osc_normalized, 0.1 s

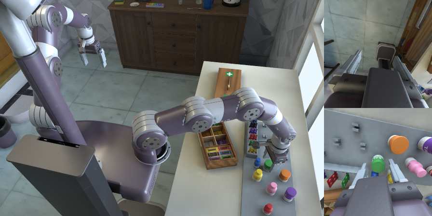R 274 -651 59, 1 1 -100, -94 -35 -1, 61. L 493 244 338, 0 0 -100, 0 -100 0, 94. Base. Camera -395 -399 1045, 66 23 -72, 26 -96 -7

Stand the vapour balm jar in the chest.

[-0.002, -0.001, -0.003, 0.000, 0.000, 0.000, 0.55, 0.000, 0.000, 0.000, 0.000, 0.000, 0.000, -1.00, 0.000, 0.000, 0.000]
